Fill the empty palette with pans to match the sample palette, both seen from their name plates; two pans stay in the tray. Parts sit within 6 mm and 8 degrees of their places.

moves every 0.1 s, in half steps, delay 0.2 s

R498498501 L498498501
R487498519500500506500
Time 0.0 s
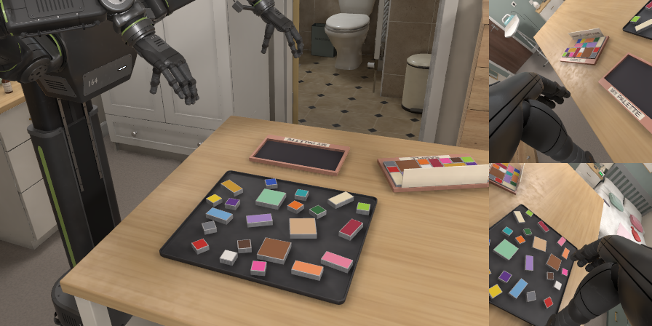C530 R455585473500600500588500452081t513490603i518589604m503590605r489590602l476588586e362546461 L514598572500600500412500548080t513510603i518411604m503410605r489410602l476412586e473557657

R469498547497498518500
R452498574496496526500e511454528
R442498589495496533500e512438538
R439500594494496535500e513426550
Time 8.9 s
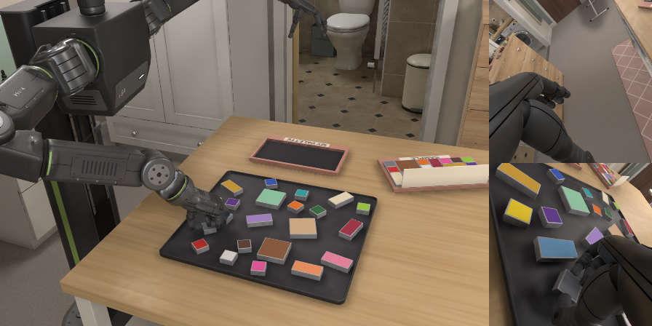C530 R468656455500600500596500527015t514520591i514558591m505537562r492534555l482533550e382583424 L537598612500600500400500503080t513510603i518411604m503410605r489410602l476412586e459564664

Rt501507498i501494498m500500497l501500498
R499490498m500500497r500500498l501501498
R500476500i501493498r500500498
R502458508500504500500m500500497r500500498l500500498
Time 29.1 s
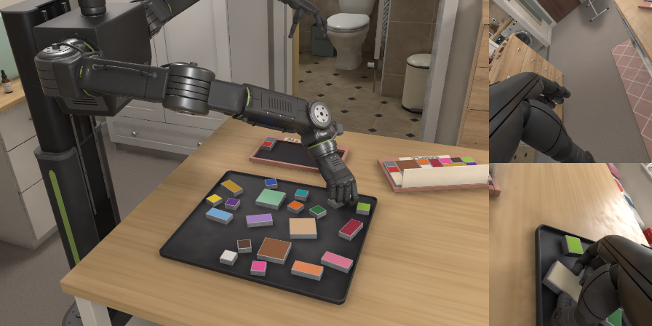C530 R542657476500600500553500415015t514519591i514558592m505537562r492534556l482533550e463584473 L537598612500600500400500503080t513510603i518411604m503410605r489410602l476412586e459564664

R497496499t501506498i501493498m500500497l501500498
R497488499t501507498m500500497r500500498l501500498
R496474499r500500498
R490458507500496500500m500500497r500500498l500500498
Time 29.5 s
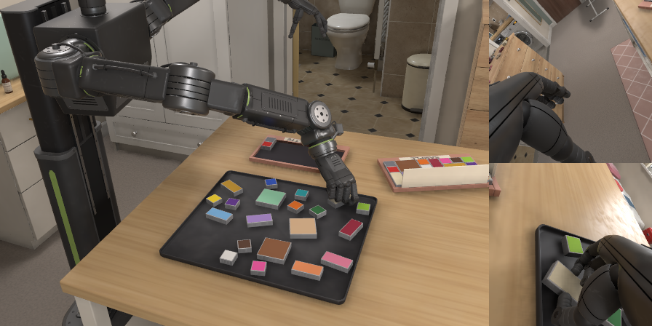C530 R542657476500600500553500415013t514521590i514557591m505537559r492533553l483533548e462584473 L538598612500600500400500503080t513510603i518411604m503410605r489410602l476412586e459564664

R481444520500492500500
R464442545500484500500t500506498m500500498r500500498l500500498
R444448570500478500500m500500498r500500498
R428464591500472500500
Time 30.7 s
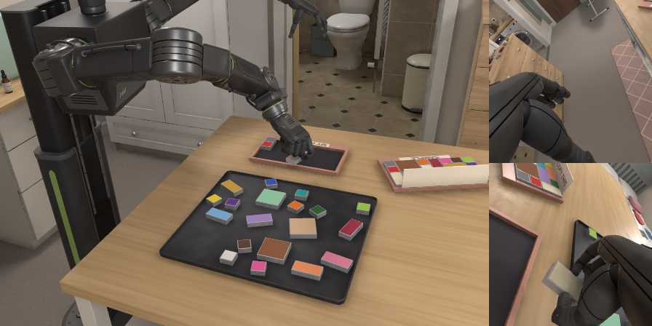C530 R516644511501600499578499438013t514521590i515557592m505538553r492534548l482534543e460563472 L537598612500600501400500503080t513510603i518411604m503410605r489410602l476412586e459564664

R417516603501468502500e516490560
R435528581501472502500r499501499e516510545
R454536556503476501500e514522533
R471532530
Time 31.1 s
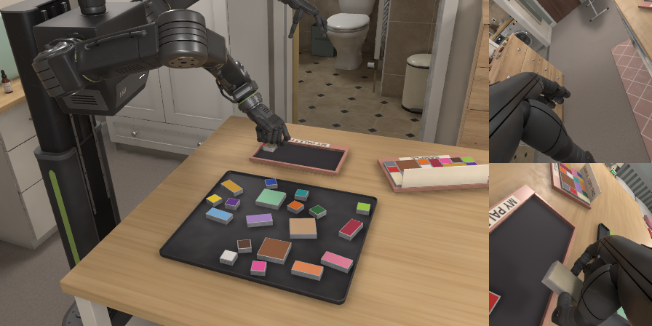C530 R503646528501600499588499452013t514521590i515557592m505538553r492535547l482535543e462560480 L537598612500600500400500503080t513510603i518411604m503410605r489410602l476412586e459564664

R485520513
hold
hold
hold
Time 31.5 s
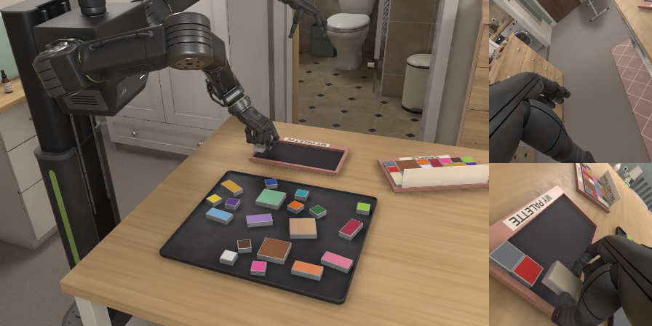C530 R499650534500600500591500460013t514521590i515557592m505538553r491536547l482535542e463563482 L538598612500600500400500503080t513510603i518411604m503410605r489410602l476412586e459564664

hold
R497508499
R497518499500502500500
R498522501
R501522502
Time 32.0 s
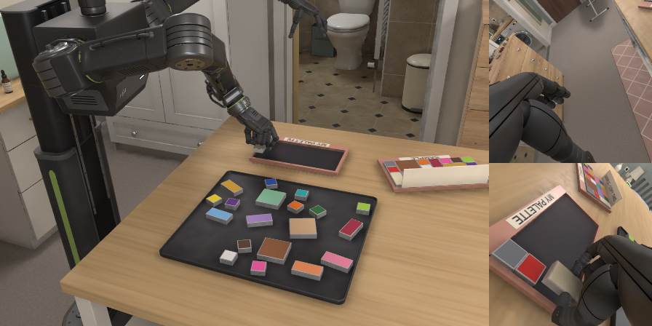C530 R499651534500600500592500460013t514521590i515557592m505538553r491536547l482535542e464564483 L537598612500600500400500503080t513510603i518411604m503410605r489410602l476412586e459564664

R501518502
R498516501
R496512501
R494508502
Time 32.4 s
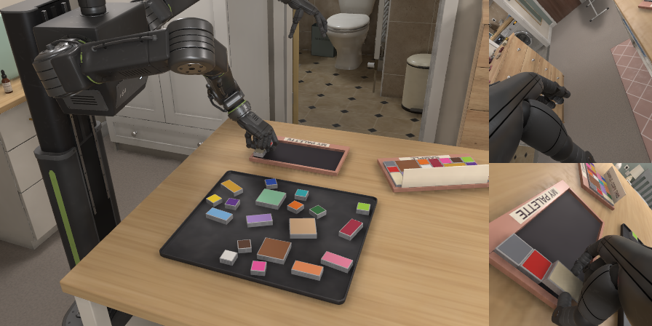C530 R499655534500600500591500459013t514521590i514557592m505538553r491536547l482535542e465566484 L537598612500600500400500503080t513510603i518411604m503410605r489410602l476412586e459564664

hold
Rt501504499i501494498
R496502499t500501500i500498499
Rt500499500i500501500
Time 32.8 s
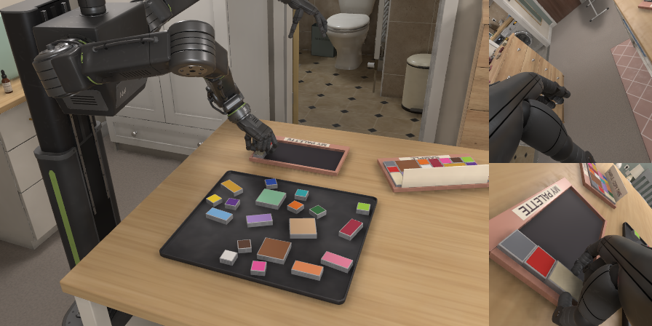C530 R499656535500600500591500459013t514522590i514557592m505538553r491536547l482535542e465567484 L537598612500600501400500503080t513510603i518411604m503410605r489410602l476412586e459564664

Rt500498500
Rt500497501i500501500
Rt500496501i500502500
hold
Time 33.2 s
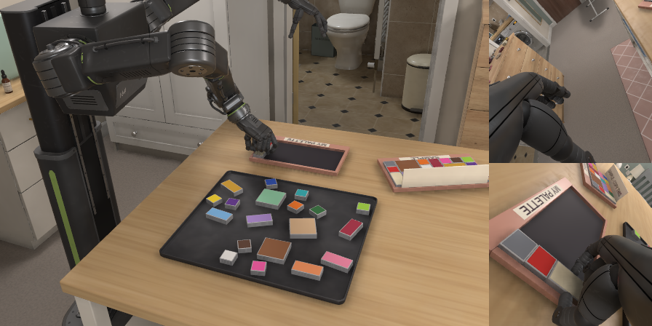C530 R498656535500600500591500459015t514521589i514559592m505538553r491536547l482535542e465567484 L538598612500600500400500503080t513510603i518411604m503410605r489410602l476412586e459564664

hold
Rt500497501
hold
hold
R497492499t500497502
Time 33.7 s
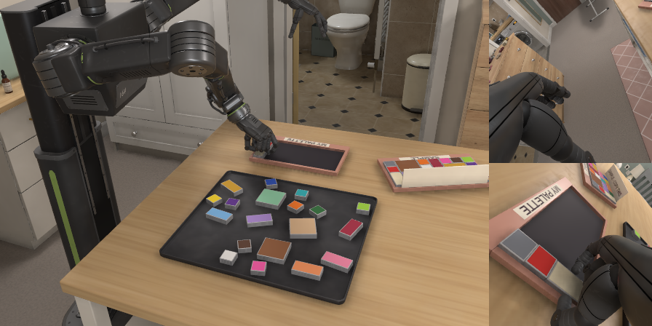C530 R498656535500600500591500459019t514518590i514561592m505538553r491536547l482535542e465567484 L537598612500600500400500503080t513510603i518411604m503410605r489410602l476412586e459564664

R497480497
R498462486
R499446471t499498500i499503500m500499503r500499502l500500501
R500444437500498500500t498494499i499509499m500500505r500499505l500498504
R500448406t499489505i499514505m500500505r500499504l500499503
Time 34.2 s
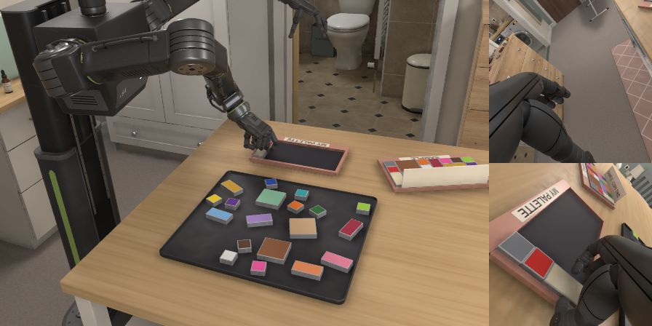C530 R498653534500600500591500459021t514515592i514561592m505538553r491536547l482535542e464564482 L538598612500600500400500503080t513510603i518411604m503410605r489410602l476412586e459564664

R502464376t500489506i499511506m500500505l501499505
R503480359500498500500t500493505m500499504r500500502
R505492352500496500500m500499503l501499503
R503498348m500500502r500500502e421524374
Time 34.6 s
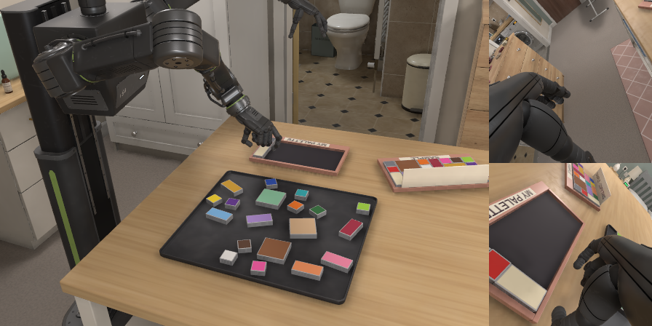C530 R499645519500600500592500460039t513504596i513575597m505537560r491534551l482533547e456558467 L537598612500600500400500503080t513510603i518411604m503410605r489410602l476412586e459564664

R501500347r500500502l500500501e406550364
R502500344498498501500l500500501e394572365
R502502343498498501500r500500502e389566386
R502502343e389562404
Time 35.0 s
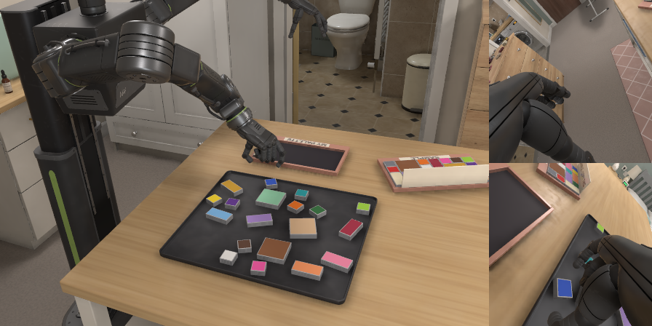C530 R500645496500600501592500462040t512503597i512575598m505537562r491534554l482533549e442563446 L538598612500600500400500503080t513510603i518411604m503410605r489410602l476412586e459564664

R502502343498498501500e395546426
R502500343
R502500344499498498500e408530453
R503500346499498498500e420526464
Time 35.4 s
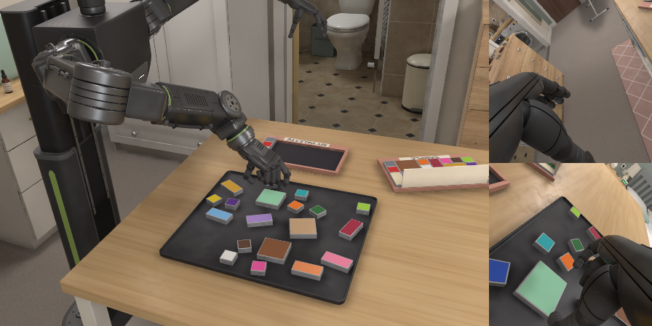C530 R501645472499600500593501463040t512503597i512575598m505537562r491534555l482533550e425571432 L537598612500600500400500503080t513510603i518411604m503410605r489410602l476412586e459564664

R502500351499498498500
R501504361500496500500
R501514389
R500524418
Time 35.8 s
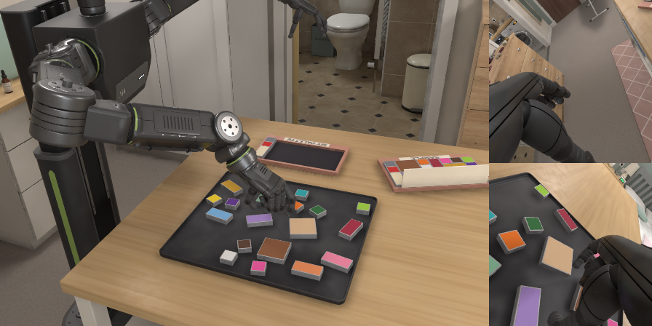C530 R502645448500600500593500464040t512503597i512575598m505537562r491534555l482533550e414575427 L537598612500600500400500503080t513510603i518411604m503410605r489410602l476412586e459564664

R500522452
R499514475497500499500
hold
hold
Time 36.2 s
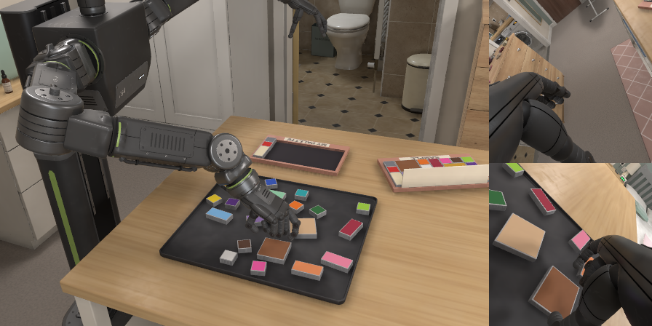C530 R502648436500600500594501465040t512503597i512575598m505537562r491534555l482533550e412576427 L537598612500600500400500503080t513510603i518411604m503410605r489410602l476412586e459564664

hold
hold
hold
hold
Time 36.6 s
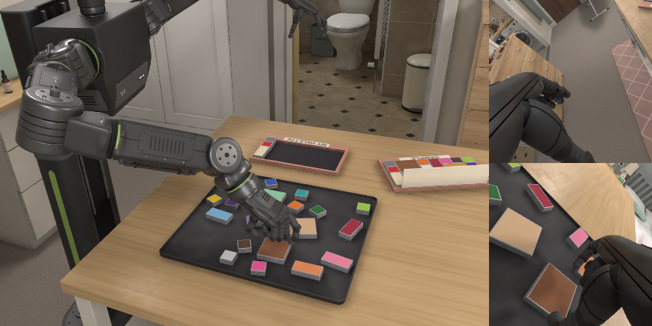C530 R502648435500600499594500465040t512503597i512575598m505537562r491534555l482533550e412577426 L537598612500600500400500503080t513510603i518411604m503410605r489410602l476412586e459564664

hold
R500500500
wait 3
R499520496
R499536496502502499500
R499544496
R499538496
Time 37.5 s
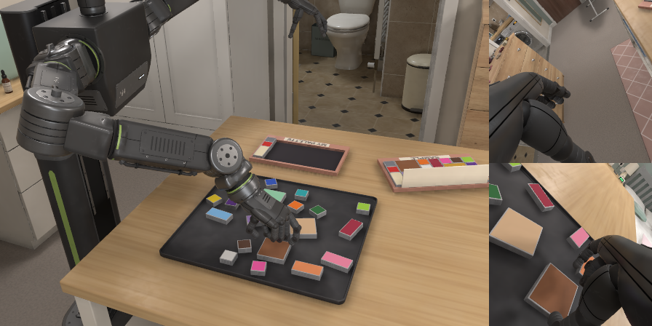C530 R502650435500600500594500465040t512503597i512575598m505537562r491534555l482533550e412577427 L537598612500600500400500503080t513510603i518411604m503410605r489410602l476412586e459564664

R499528498
hold
R497508499
R497504499
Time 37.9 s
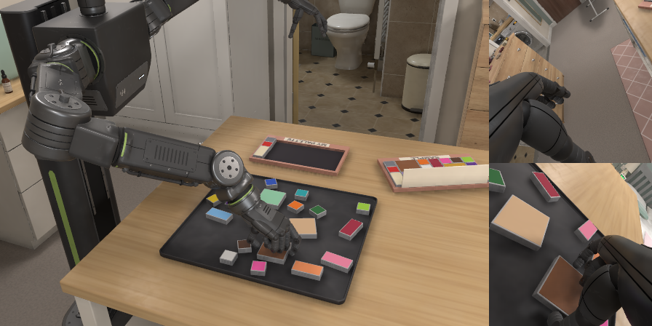C530 R502655435500600500594500465040t512503597i512575598m505537562r491534555l482533550e414579427 L537598612500600500400500503080t513510603i518411604m503410605r489410602l476412586e459564664

hold
Rt500503497i500497497
Rt500505494i500495494
Ri500495494
Rt500503498i500499499
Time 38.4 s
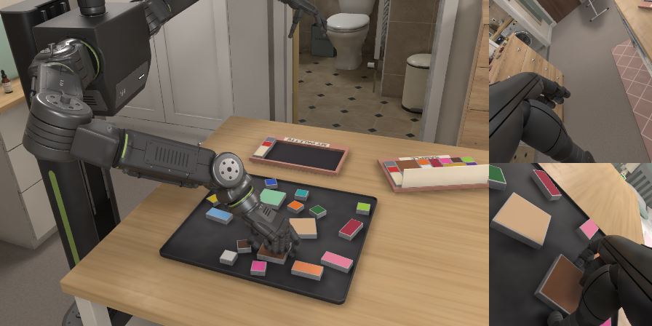C530 R502656435500600500594500465038t512505596i513573596m505537562r491534555l482533550e414579427 L537598612500600500400500503080t513510603i518411604m503410605r489410602l476412586e459564664

Rt500501503i500497502
Rt500504503i501493502m500500497r500500498l500500498
R499498498t500507502i501491500l501500498
R499488498r500500498
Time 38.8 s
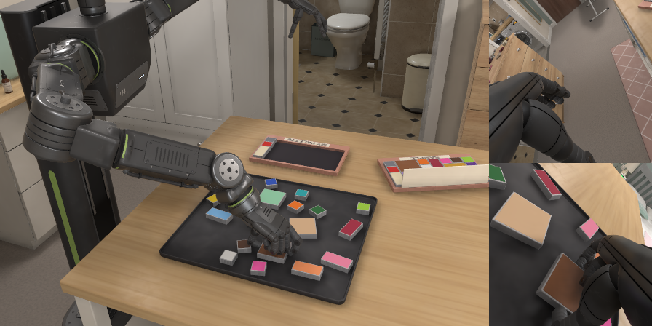C530 R502656435500600500594500465035t512507594i512572594m505537562r491534555l482533550e414579427 L537598612500600500400500503080t513510603i518411604m503410605r489410602l476412586e459564664

R497474499m500500497r500500498l501501498
R497448499t501508499r500500498l501500498
R497424499m500500497r500500498l500500498
R497408499m500500497r500500498l500500498e482466497
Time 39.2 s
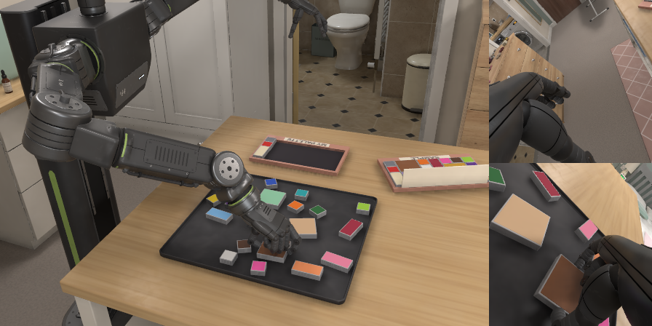C530 R502654435500600500593500464034t512507595i513570595m505537558r492534553l483533547e413578427 L537598612500600500400500503080t513510603i518411604m503410605r489410602l476412586e459564664

R497402499
R499400498m500500498r500500498l500500498
R499404498
R497430499m500501498r500501498l500501498
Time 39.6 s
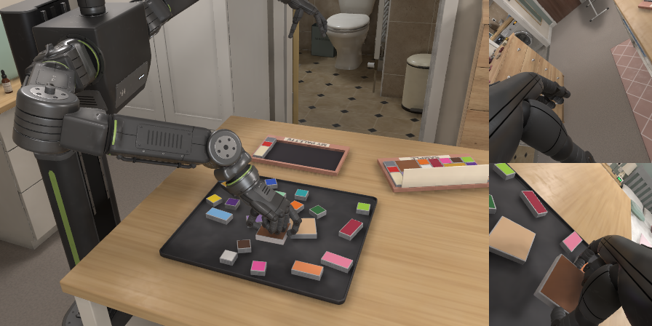C530 R502640435500600500593500464034t513507595i513571595m505537555r492534550l482533545e409573426 L537598612500600500400500503080t513510603i518411604m503410605r489410602l476412586e459564664

R497460499
hold
hold
Rr500501499l500501500
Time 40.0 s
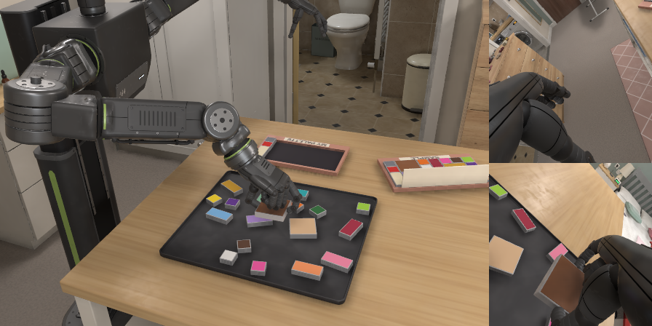C530 R502629435500600500593500465034t513507595i513571595m505538553r492535548l482534543e408571426 L537598612500600500400500503080t513510603i518411604m503410605r489410602l476412586e459564664

hold
R499500503
R501502523
R505506549
R508512581
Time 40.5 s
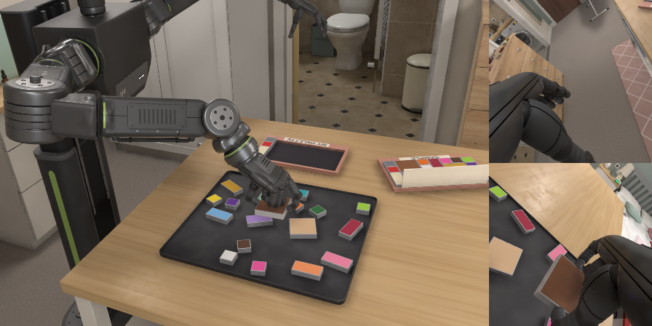C530 R502629435500600500594500465034t513507595i513571595m505538553r492536547l482535543e408571426 L537598612500600500400500503080t513510603i518411604m503410605r489410602l476412586e459564664

R509516604500502500500
R513518624e563484522
R512518634
R514520640
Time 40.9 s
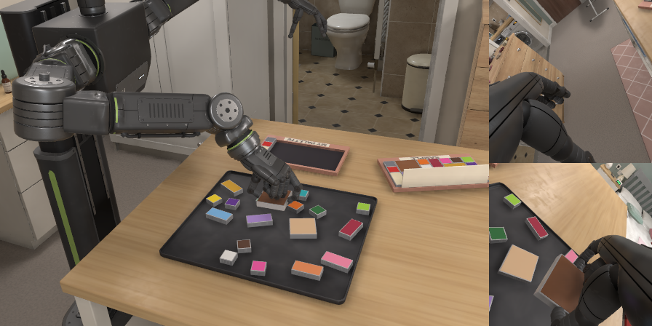C530 R504631448500600500593500464034t513507595i513571595m505538553r492536547l482535543e414570428 L537598612500600501400500503080t513510603i518411604m503410605r489410602l476412586e459564664

R513522643502502499500
R515520642
R513520643
R513520643500502500500e603494575
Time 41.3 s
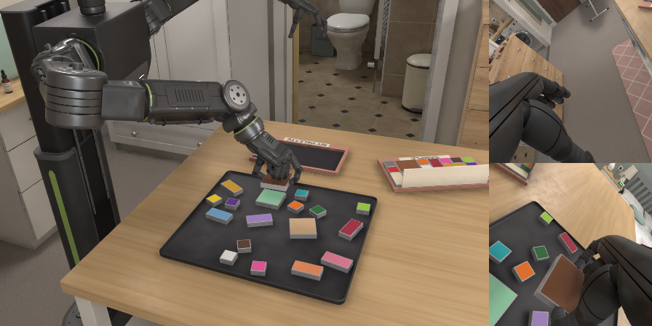C530 R506634470500600500593500463034t513507595i513571595m505538553r492536547l482535543e428569434 L537598612500600501400500503080t513510603i518411604m503410605r489410602l476412586e459564664

R513520643
R513520645
R513520645502502499500e596492607
R513520645e589476619
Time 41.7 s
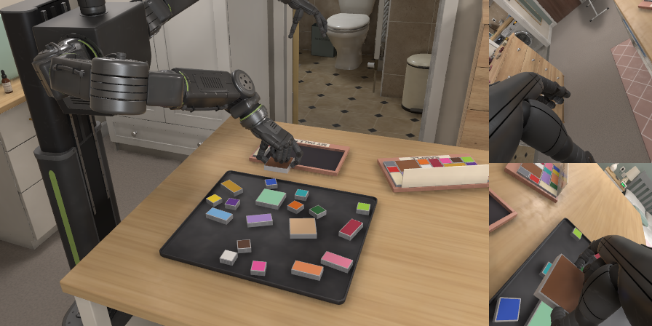C530 R509637492500600499593500462034t513507595i513571595m505538553r492536547l482535543e444568446 L538598612500600501400500503080t513510603i518411604m503410605r489410602l476412586e459564664

R513520643e582474632
R512518641e572486633
R512520641499502498500e563508629
R510524633
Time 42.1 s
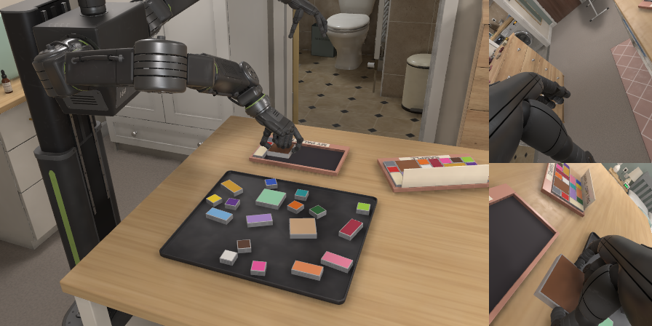C530 R511641515499600500592501461034t513507595i513571595m505538553r492536547l482535543e458565465 L538598612500600501400500503080t513510603i518411604m503410605r489410602l476412586e459564664

R509528623
R507536596
R504540566502500499500
R500532535
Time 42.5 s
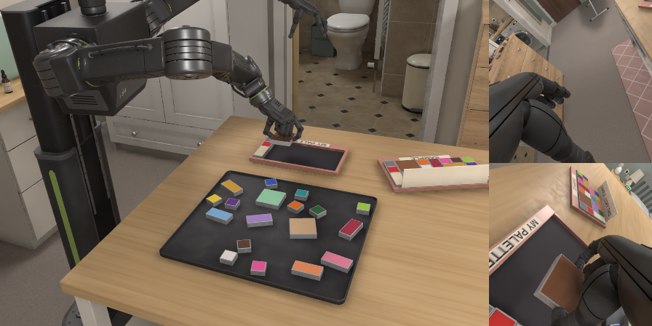C530 R514645536499600499592500460034t513507595i513571595m505538553r492536547l482535543e465570483 L538598612500600501400500503080t513510603i518411604m503410605r489410602l476412586e459564664

R498518515
hold
hold
hold
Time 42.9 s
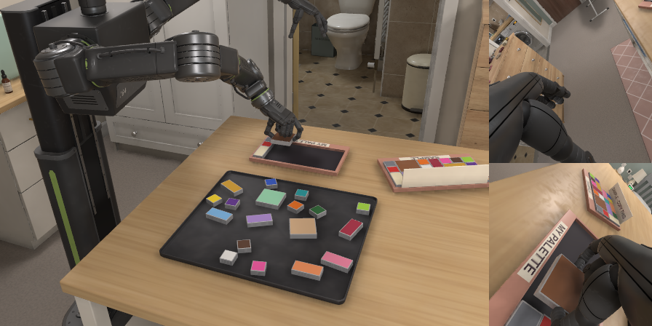C530 R514650542499600500592500460034t513507595i513571595m505538553r492536547l482535543e466573488 L538598612500600501400500503080t513510603i518411604m503410605r489410602l476412586e459564664

R497508499
R497518499
R497522499
R497518499
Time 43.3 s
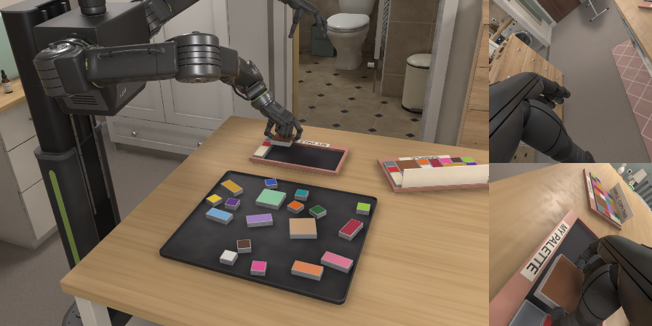C530 R514651543500600500592500460034t513507595i513571595m505538553r492536547l482535543e466574488 L538598612500600500400500503080t513510603i518411604m503410605r489410602l476412586e459564664

R496512501
R493508504
hold
Rt500505500i501494499
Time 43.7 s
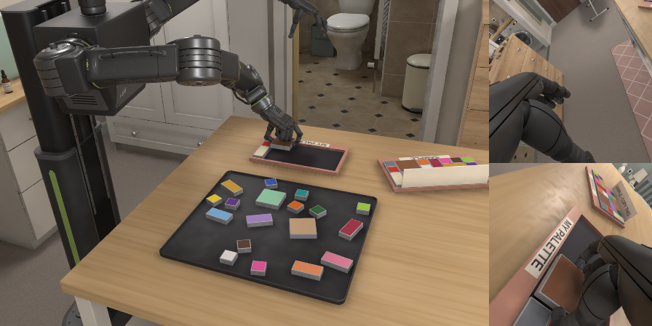C530 R514653543500600500592500460034t512508594i512571595m505538553r492536547l482535543e467575488 L537598612500600500400500503080t513510603i518411604m503410605r489410602l476412586e459564664

R496502501t500501501i500497500
R496498499t501498501i500499500
R496498499t501498502i500500502
R496498499499500498500t501498503i500501503
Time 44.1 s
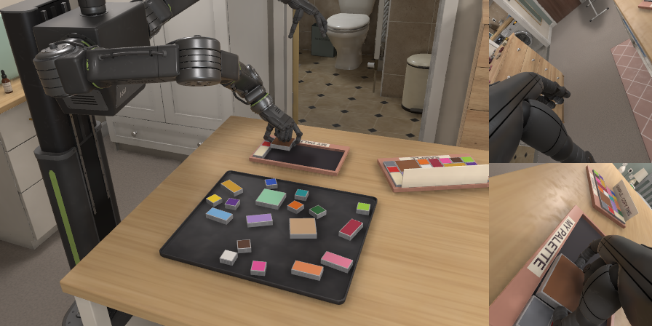C530 R514653543499600500592501460035t511508594i512572595m505538553r492536547l482535543e467575489 L538598612500600500400500503080t513510603i518411604m503410605r489410602l476412586e459564664

Rt500497505i500501504
Rt499497504
Rt499496503
Rt499495502
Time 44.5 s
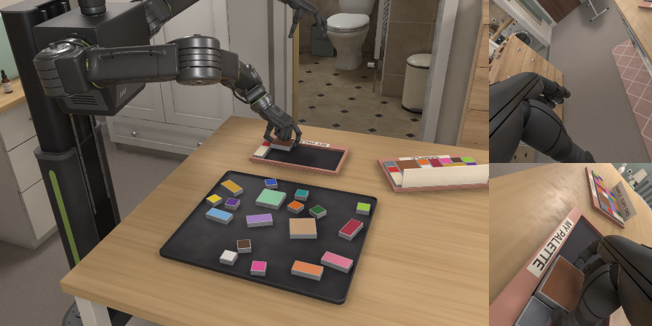C530 R514652543500600500592500460036t511508598i512575599m505538553r492536547l482535543e467575489 L537598612500600500400500503080t513510603i518411604m503410605r489410602l476412586e459564664

Rt499494502
R495504497t499493502
R495502497t499492501
hold
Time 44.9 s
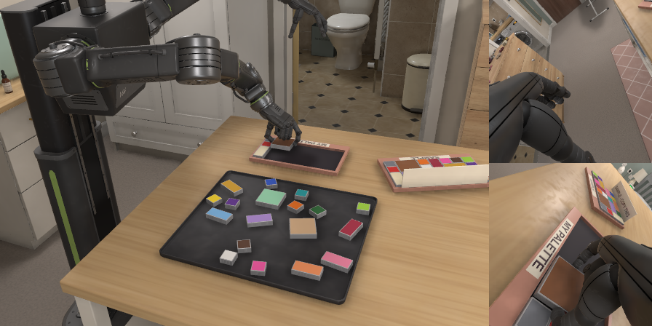C530 R514652543499600500592500460036t511508599i512575599m505538553r492536547l482535543e467575489 L537598612500600500400500503080t513510603i518411604m503410605r489410602l476412586e459564664

Rt499493500
Rt500495500
hold
hold
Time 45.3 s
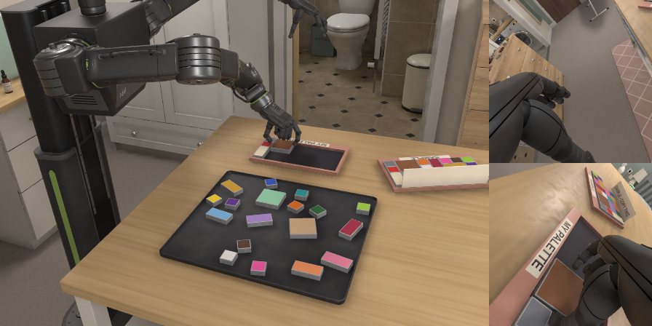C530 R513652543500600500592500460041t510503599i512574599m505538553r492536547l482535543e467574488 L537598612500600500400500503080t513510603i518411604m503410605r489410602l476412586e459564664

Rt501497500
Rt501498500
Rt501499500
R497498499t501500500
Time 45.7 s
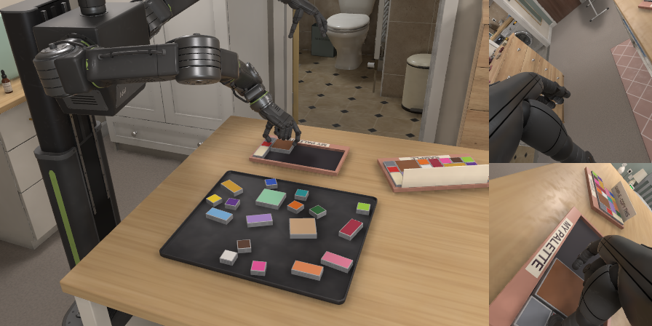C530 R513652543500600500592500460042t510502599i512574599m505538553r492536547l482535543e467574488 L537598612500600500400500503080t513510603i518411604m503410605r489410602l476412586e459564664

R497490499
R496476493t500501500
R494462479499498498500t501502500i500501500m500499502r500500501l500500501
R488456455500494500500t501501500m500499505
R481464424500486500500i500502500m500498506r500498505l500498504
R476478394500482500500t501500499i500501499m500500508r500498507l501498506
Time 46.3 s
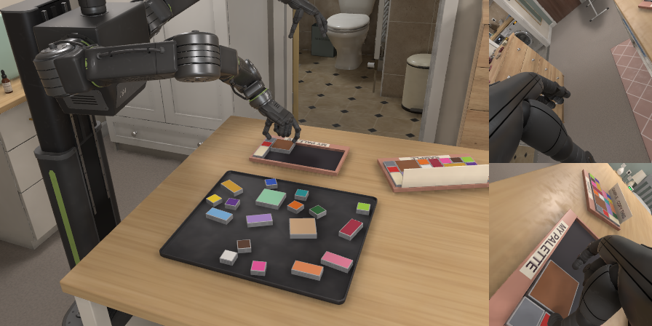C530 R513648541500600500592500461040t511503599i512575599m505537555r492536548l482535544e466571485 L538598612500600500400500503080t513510603i518411604m503410605r489410602l476412586e459564664

R470490375500478500500m500500505
R468496363500478500500t501500499
R465498360501478502500m500500501l500500501
R465498358501478502500
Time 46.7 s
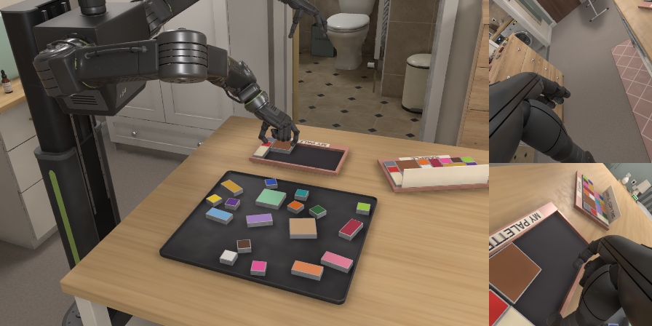C530 R509645523501600500596499471040t513503598i512576598m505536562r492534555l482533549e459567467 L537598612500600500400500503080t513510603i518411604m503410605r489410602l476412586e459564664

R465500358501476502500
R464500356500476500500e392512381
R464500356500478500500e381530384
R466500356500478500500e373538395
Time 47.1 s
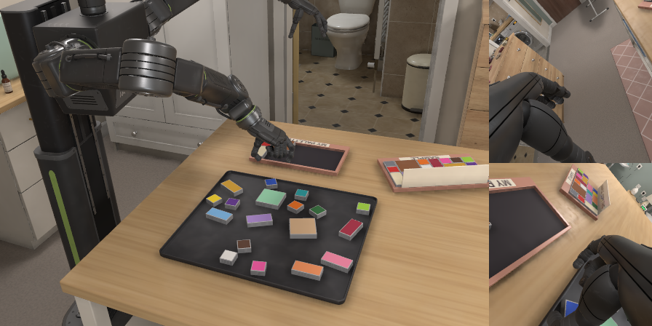C530 R504645501500600500599500484040t513503598i512576598m505536562r492534555l482533550e444566447 L537598612500600500400500503080t513510603i518411604m503410605r489410602l476412586e459564664

R466502356500478500500e370542410
R467502359500478500500e370538425
R469502365498478501500e379536441
R471506379498478501500
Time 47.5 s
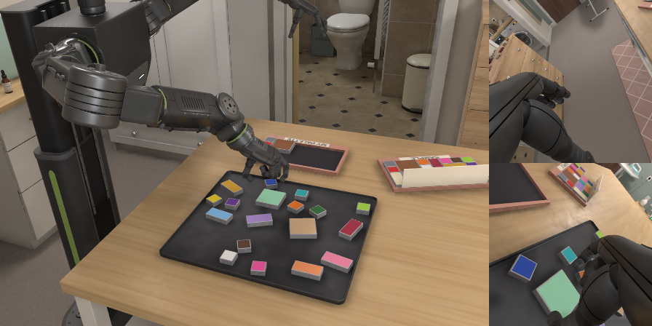C530 R499645479500600501600500496040t513503598i512576598m505536562r492534555l482533550e424572432 L537598612500600500400500503080t513510603i518411604m503410605r489410602l476412586e459564664

R477518405498480501500
R483524432500484500500
R490520461
hold
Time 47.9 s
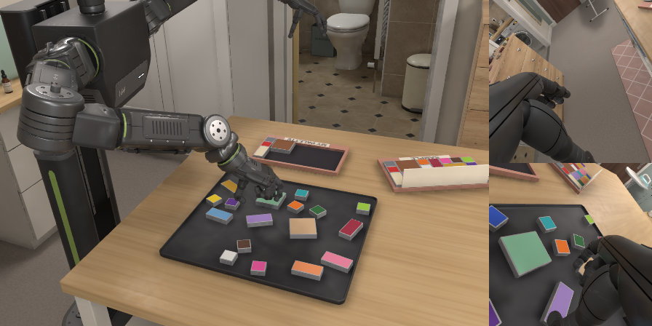C530 R495647462500600500600500507040t513503598i512576598m505536562r492534555l482533550e411576426 L537598612500600500400500503080t513510603i518411604m503410605r489410602l476412586e459564664

hold
hold
hold
R499520498
R499536498
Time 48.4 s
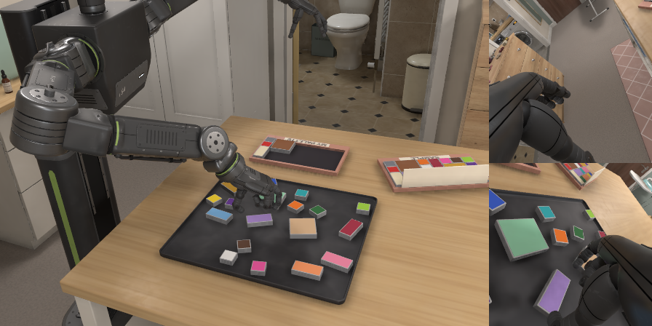C530 R495648460500600500600500509040t513503598i512576598m505536562r492534555l482533550e410576426 L537598612500600500400500503080t513510603i518411604m503410605r489410602l476412586e459564664

R499544498
R499538498
R499526498
R499516498
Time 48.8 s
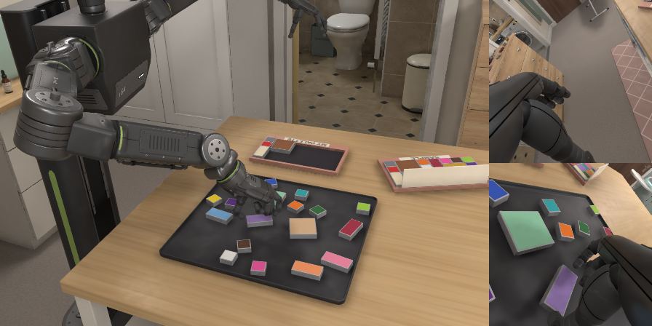C530 R495654460500600500600500509040t513503598i512576598m505536562r492534555l482533550e411578426 L537598612500600500400500503080t513510603i518411604m503410605r489410602l476412586e459564664

R499508498
hold
hold
Rt500505494i500495494
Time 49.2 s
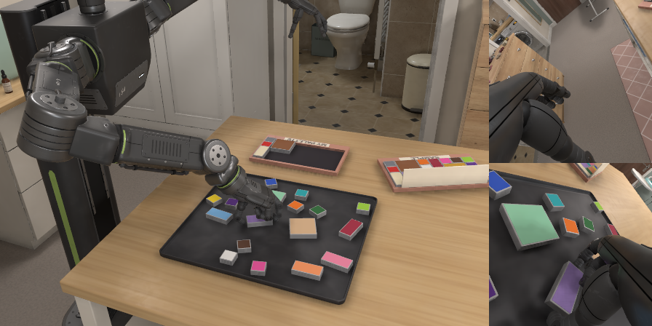C530 R495656460500600500600500509040t513503598i512576598m505536562r492534555l482533550e412579427 L537598612500600500400500503080t513510603i518411604m503410605r489410602l476412586e459564664

hold
Rt500504495i501496494
Rt500500502i501499501
Rt500502503i501495502m500500499r500500499l500500499
Rt500506503i501492502m500500497r500500497l501500498
